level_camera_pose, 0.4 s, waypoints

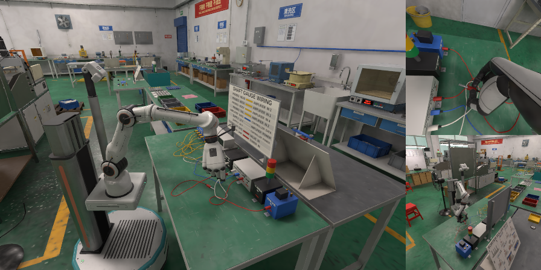R 107 625 853, 26 93 26, -5 29 -96, 0, tips 24 52 154, 26 80 157, 9 64 89, -15 61 79, -31 59 72. Base. Camera 1554, 0 42 91, 100 0 0
R527656463526593526495529404000t500500500i500500500m500500500r500500500l500500500 B500500500

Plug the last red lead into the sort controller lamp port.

R539673463517590539525535410000t502512495i502488494m500499501l501500500
